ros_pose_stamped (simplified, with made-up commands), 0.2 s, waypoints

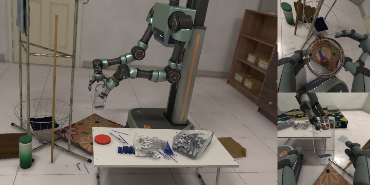R 480 -16 165, 0 90 -44, 100 0 0, 114, tips 0 -66 146, 12 65 147, -12 65 147. L 477 85 185, 41 -50 -76, -28 -86 42, 75, tips 0 49 145, 12 -44 147, -12 -43 146. Camera 763 1795 862, -28 -89 -35, -96 25 13
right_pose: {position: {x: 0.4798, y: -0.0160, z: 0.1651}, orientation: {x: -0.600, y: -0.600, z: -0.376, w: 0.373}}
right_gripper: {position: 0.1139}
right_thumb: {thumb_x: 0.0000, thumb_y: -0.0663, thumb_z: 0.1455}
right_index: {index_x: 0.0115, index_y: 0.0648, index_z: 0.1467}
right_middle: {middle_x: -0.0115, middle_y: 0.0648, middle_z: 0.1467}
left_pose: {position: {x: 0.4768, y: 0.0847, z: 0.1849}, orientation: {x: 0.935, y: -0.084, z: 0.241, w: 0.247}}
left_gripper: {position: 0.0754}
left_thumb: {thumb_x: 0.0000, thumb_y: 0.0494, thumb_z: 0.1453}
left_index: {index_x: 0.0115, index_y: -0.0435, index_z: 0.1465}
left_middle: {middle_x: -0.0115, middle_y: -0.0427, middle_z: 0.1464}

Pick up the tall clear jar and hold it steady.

right_pose: {position: {x: 0.4802, y: -0.0010, z: 0.1579}, orientation: {x: -0.600, y: -0.600, z: -0.375, w: 0.373}}
right_gripper: {position: 0.1027}
right_thumb: {thumb_x: 0.0000, thumb_y: -0.0602, thumb_z: 0.1455}
right_index: {index_x: 0.0115, index_y: 0.0598, index_z: 0.1467}
right_middle: {middle_x: -0.0115, middle_y: 0.0598, middle_z: 0.1467}
left_pose: {position: {x: 0.4769, y: 0.0848, z: 0.1850}, orientation: {x: 0.935, y: -0.084, z: 0.241, w: 0.248}}
left_gripper: {position: 0.0611}
left_thumb: {thumb_x: 0.0000, thumb_y: 0.0371, thumb_z: 0.1445}
left_index: {index_x: 0.0115, index_y: -0.0333, index_z: 0.1458}
left_middle: {middle_x: -0.0115, middle_y: -0.0331, middle_z: 0.1457}
